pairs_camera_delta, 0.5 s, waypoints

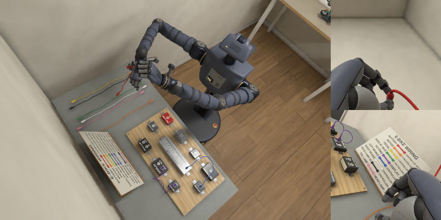R -177 -148 1420, -16 72 68, -11 67 -73, 10, tips 15 29 124, 15 65 126, 6 43 74, -10 41 66, -21 39 59. L -143 -184 932, -99 -11 0, -5 40 91, 0, tips 13 -37 122, 18 -57 124, 6 -45 63, -10 -42 56, -21 -38 54. Base. Camera 1448, 12 -43 -89

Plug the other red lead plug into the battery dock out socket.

R: position x=+0 y=+1 z=+0 rotation rx=+0.1 ry=+0.0 rz=+0.0 grip=-1 thumb thumb_x=+0 thumb_y=-1 thumb_z=+1 index index_x=+0 index_y=+0 index_z=+0 middle middle_x=+0 middle_y=+0 middle_z=+0 ring ring_x=+0 ring_y=+0 ring_z=+0 little little_x=+0 little_y=+0 little_z=-1 | L: position x=+1 y=+0 z=-1 rotation rx=+0.1 ry=-0.1 rz=+0.0 thumb thumb_x=+6 thumb_y=-21 thumb_z=-9 index index_x=+2 index_y=+21 index_z=-9 middle middle_x=+0 middle_y=+1 middle_z=+1 ring ring_x=+0 ring_y=+0 ring_z=-1 little little_x=+1 little_y=+0 little_z=+0 | base forward=+0 left=+0 turn_left=+0.0
